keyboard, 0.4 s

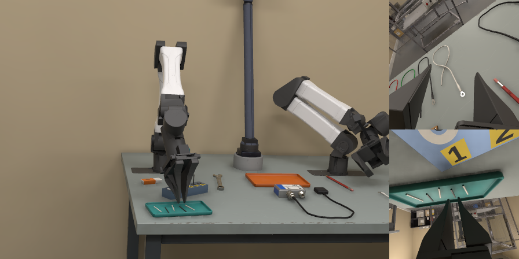R -8 493 1607, 27 75 -60, 91 0 41, 14. L 570 420 1880, -1 38 -93, -73 63 26, 75. Camera 523, 1 19 98, 100 -6 0

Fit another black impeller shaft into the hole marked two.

R> a1 f12 w3 i1 x1
